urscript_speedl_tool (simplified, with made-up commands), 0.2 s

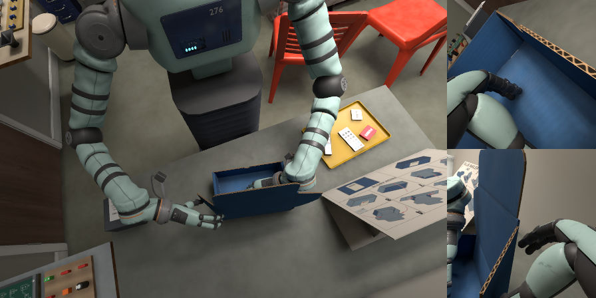R -105 625 65, 54 80 27, 75 -30 -59, 69, tips 11 -3 104, 18 79 105, 3 79 105. L 47 790 153, -2 100 -1, 99 2 14, 81, tips 13 9 102, 18 -88 105, 3 -91 105. Base. Camera 803, -10 93 37, 99 11 0

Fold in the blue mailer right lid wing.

right: speedl(in_tool([0.025, 0.004, 0.037, -0.18, 0.25, 0.61]), a=5)
right: rq_move(56)
right: set_thumb([-0.007, 0.033, 0.004])
right: set_index([0.000, -0.007, 0.000])
right: set_middle([0.000, -0.012, 0.000])
left: speedl(in_tool([0.000, 0.000, 0.000, 0.00, 0.00, 0.00]), a=5)
left: rq_move(31)
left: set_thumb([0.000, 0.000, 0.000])
left: set_index([0.000, 0.000, 0.000])
left: set_middle([0.000, 0.000, 0.000])
set_base([0.000, 0.000, 0.00])
